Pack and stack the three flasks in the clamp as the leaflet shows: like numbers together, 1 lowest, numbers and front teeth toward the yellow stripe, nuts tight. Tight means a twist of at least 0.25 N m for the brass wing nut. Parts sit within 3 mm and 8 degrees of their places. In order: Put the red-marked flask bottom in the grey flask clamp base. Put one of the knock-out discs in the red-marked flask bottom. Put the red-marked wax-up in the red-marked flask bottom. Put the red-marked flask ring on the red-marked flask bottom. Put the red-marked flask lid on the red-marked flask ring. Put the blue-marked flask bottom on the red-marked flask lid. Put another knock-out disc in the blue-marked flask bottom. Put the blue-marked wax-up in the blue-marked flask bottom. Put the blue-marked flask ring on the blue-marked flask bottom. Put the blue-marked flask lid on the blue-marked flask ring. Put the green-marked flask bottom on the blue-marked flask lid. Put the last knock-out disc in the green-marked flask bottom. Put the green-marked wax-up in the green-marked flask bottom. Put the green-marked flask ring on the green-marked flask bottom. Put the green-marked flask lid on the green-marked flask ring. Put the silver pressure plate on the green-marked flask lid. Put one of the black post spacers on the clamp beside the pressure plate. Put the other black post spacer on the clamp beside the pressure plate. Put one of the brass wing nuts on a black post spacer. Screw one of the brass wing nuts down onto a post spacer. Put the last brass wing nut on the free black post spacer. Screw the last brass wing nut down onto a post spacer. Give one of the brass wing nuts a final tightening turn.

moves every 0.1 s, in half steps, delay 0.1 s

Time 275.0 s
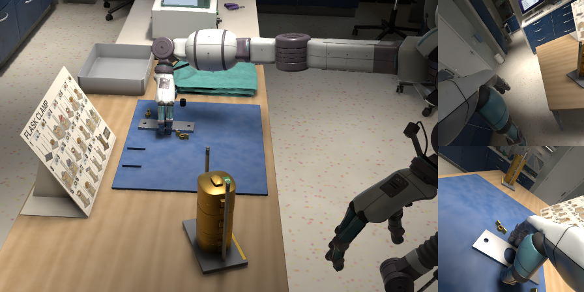C533 R466747667500600500495500400072t522512653i534605655m509604654e569677669 L578674438500600500591500541119t522514652i530370654m506370654e705630396

R500504500
hold
hold
hold
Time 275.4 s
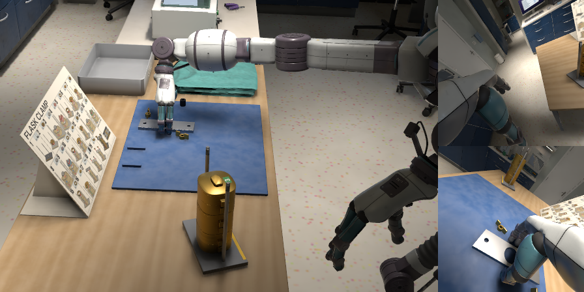C533 R466747667500600501495501400072t522511653i534605655m509604654e569677669 L578674438500600500591500541119t522514652i530370654m506370654e705630396

Rt500504500i500497500m500497500
Rt500507500i500493500m500493500
R500502500t500511500i500490500m500490500
Rt500512500i500489500m500489500
Rt500511500i500489500m500489500
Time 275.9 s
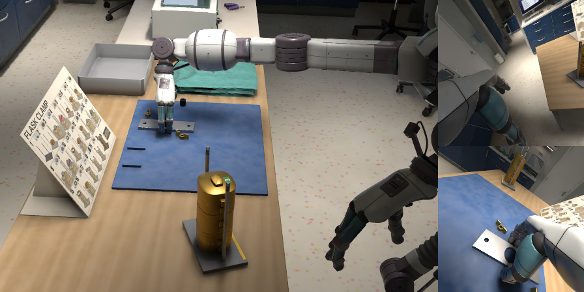C533 R466747667500600501495501400062t522516653i534599655m509598654e569677669 L578674438500600500591500541119t522514652i530370654m506370654e705630396

Rt500505500i500499500m500501500
Rt500502499i500499499m500499499
Rt500507499i499498499m500498499
Rt500509499i499495499m499494499
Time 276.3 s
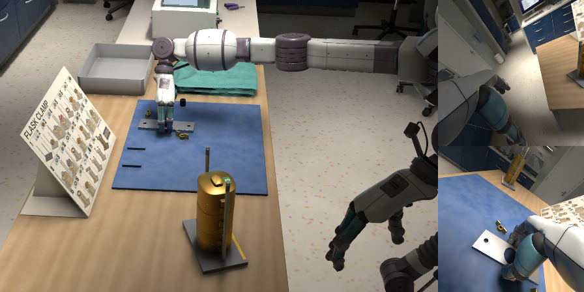C533 R466747667500600501495501400055t522520653i534595655m509595654e569677669 L578674438500600500591500541119t522514652i530370654m506370654e705630396

hold
Rt501511499i500493500m500494499
Rm500494499
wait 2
R513502502500502500500
R528502504500506500500
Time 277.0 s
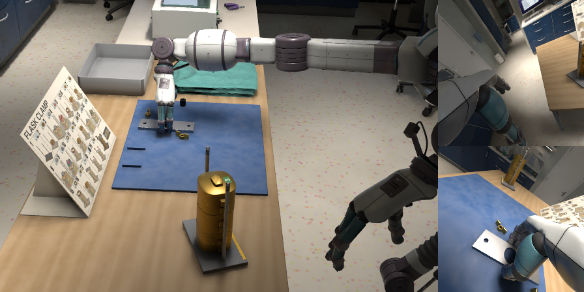C533 R466747667500600500495500400053t522520653i534594655m509594655e569677669 L578674438500600500591500541119t522514652i530370654m506370654e705630396

R550502508500508500500
R565502508498510501500
R575500507498512501500
R579500506498514499500e595502601
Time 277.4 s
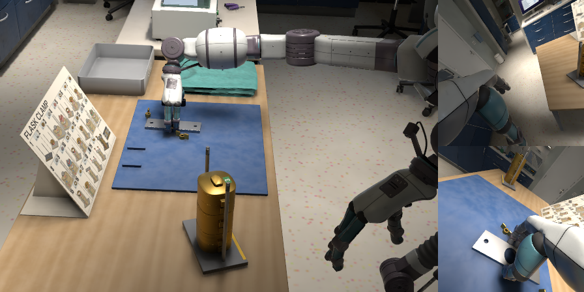C533 R476747667500600501489501401053t520520653i534593655m509594655e586680694 L578674438500600500591500541119t522514652i530370654m506370654e706630397

R580500503498514499500e592494590
R582500503498514499500
R582500501498516501500
R582500501498520501500
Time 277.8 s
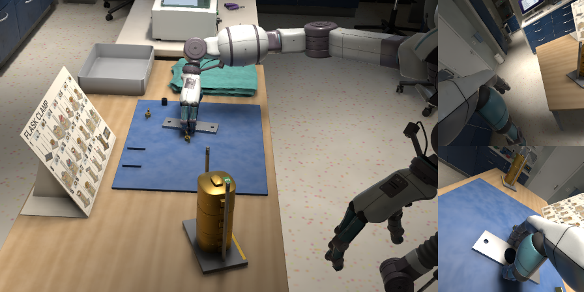C533 R490748668500600501480501402053t520520653i534593655m509594655e600679707 L578674438500600500591500541119t522514652i530370654m506370654e706630397

R578500495499524498500
R574500488499530498500
R563500481498536499500t504511499i499495499e578476545
R554500478498538499500e570474538
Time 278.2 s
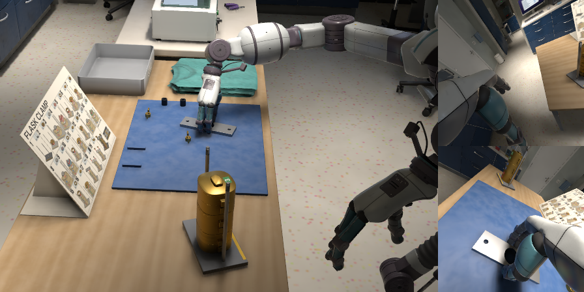C533 R505748667500600501464501407053t520520653i534593655m509594655e617677719 L578674438500600500591500541119t522514652i530370654m506370654e706630397

R545500476498540501500
R542500473498540501500
R542500473498540501500
R542500473498540501500
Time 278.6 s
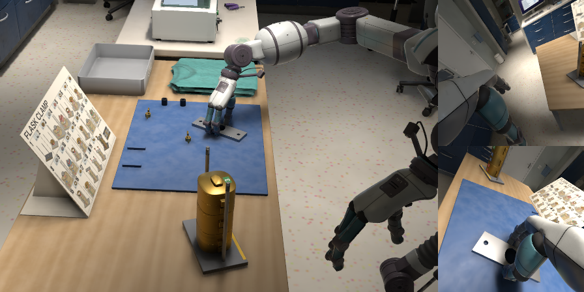C533 R516747662500600501437501422053t520520653i533593655m509594655e632672727 L578674438500600500591500541119t522514652i530370654m506370654e706630396

R543500475498542501500
R544500474498542501500
R542500473498540501500
R542500473498540501500t505511499m500493498
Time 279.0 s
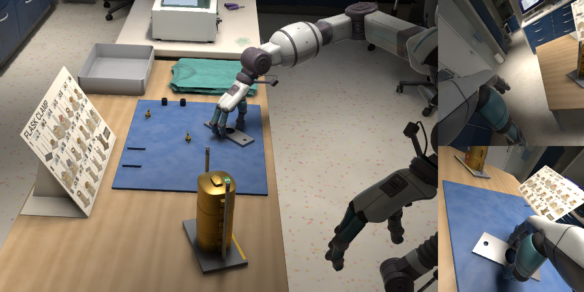C533 R523747657500600501420500440053t520520653i533593655m509595655e638669729 L578674438500600500591500541119t522514652i530370654m506370654e705630396

R542500473500540500500
R542500473500542500500
R542500473500542500500
R542500473498540501500
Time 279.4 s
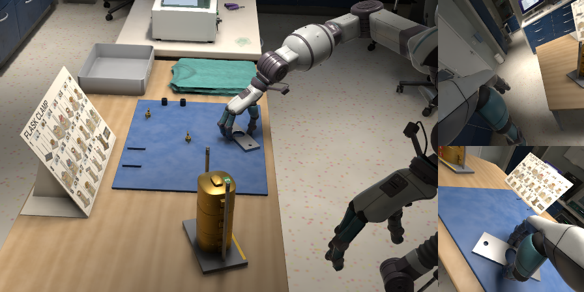C533 R531747652500600501406500465053t521520653i533593655m509595655e643668731 L578674438500600500591500541119t522514652i530370654m506370654e705630396

R540502473500538500500
R539502476500536500500
R534502480501530502500
R531502485501522502500
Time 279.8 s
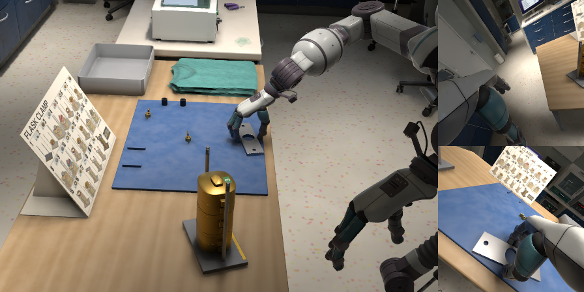C533 R539747647500600500400500490053t521520653i533593655m509595655e644669731 L578674438500600500591500541119t522514652i530370654m506370654e705630396

R531504491500514506500
R530506495500508508500
R529508498500502508500
R527508498500500508500
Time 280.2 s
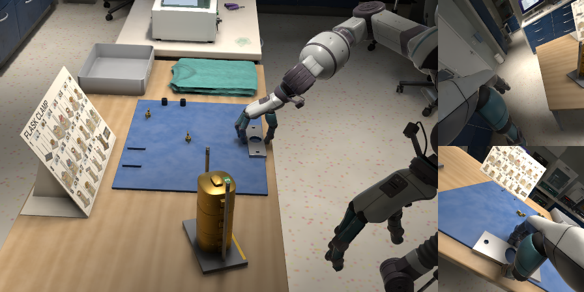C533 R544747645496600500400496502053t523520653i533594655m509595655e647670732 L578674438500600500591500541119t522514652i530370654m506370654e705630396

R525508499500500508500
R523508501500500506500
R523508501500500506500t499510499m499492498
R523508499
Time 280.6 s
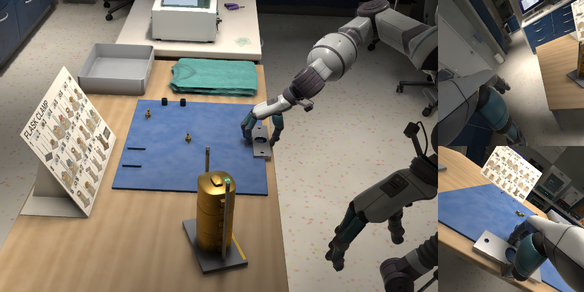C533 R549748645491600500400491502053t524520653i533594655m509595655e651668733 L578674438500600500591500541119t522514652i530370654m506370654e706630396

R523510499501500504500
R519510501502500506500
R513508502
hold
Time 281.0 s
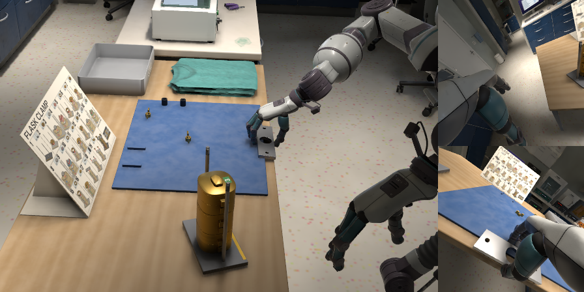C533 R553749645486599501401486501053t524520653i533594655m509594654e655667733 L578674438500600500591500541119t522514652i530370654m506370654e705630396

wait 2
Rt499518497i500490498m500490498
Rt500530493i499484497m500485496
Rt500536491i499481496m500482495
Rt500537491m499481495
Ri499481496
hold
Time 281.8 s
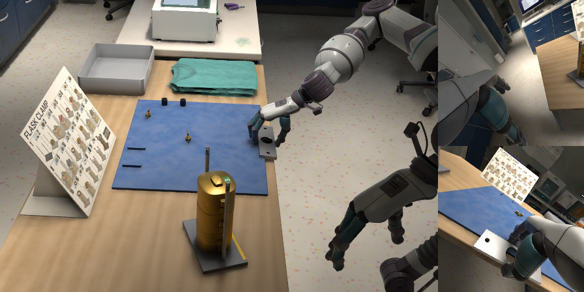C533 R553749645485599500401485502052t523521653i534593654m509593654e655667734 L578674438500600500591500541119t522514652i530370654m506370654e705630396

hold
R498486501
R493466498499498498500
R475434487499496498500
R458416473499494498500e468494497
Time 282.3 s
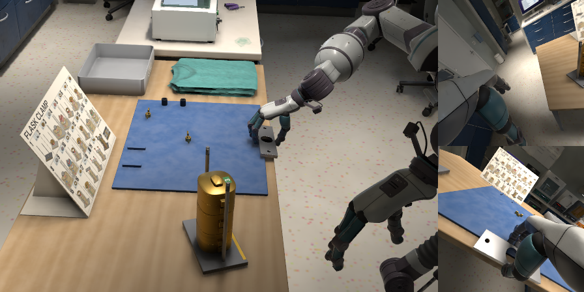C533 R553746645486599500401486501052t522520653i534592654m509593655e655666734 L578674438500600500591500541119t522514652i530370654m506370654e705630396

R443408455499490498500e437502485
R435416438501488498500e417512481
R442424424501490498500e402516473
R456434415501492498500e398514468
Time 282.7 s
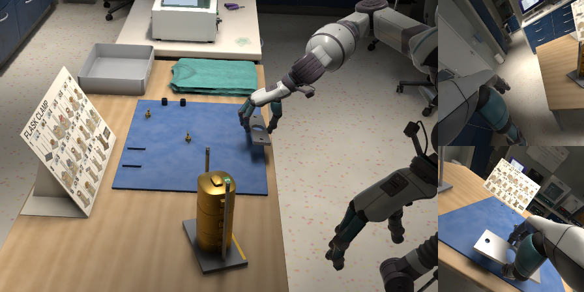C533 R542731637488599499401488495051t522520653i534592654m509593655e644667731 L578674438500600500591500541119t522514652i530370654m506370654e705630396

R470432407500494500500
R479432402500494500500
R481436401501494498500
R477438402501494498500e393498442
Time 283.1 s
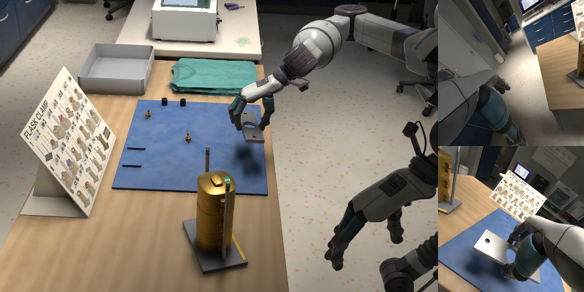C533 R535718619489599499401489491051t522520653i534592654m509593655e623670723 L578674438500600500591500541119t522514652i530370654m506370654e705630396

R471438402e393492436
R467440403500494500500e398488430
R465440404501492498500e400486425
R466438406501492498500e409482425
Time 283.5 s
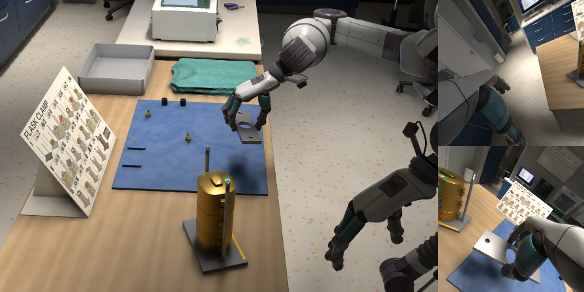C533 R528706596491600499401491486051t522520653i534592654m509593655e597669707 L578674438500600500591500541119t522514652i530370654m506370654e705630396

R467438403499494498500e414478421
R469438403500494500500e419474418
R471440404500494500500e424472414
R471438404500494500500e430468412
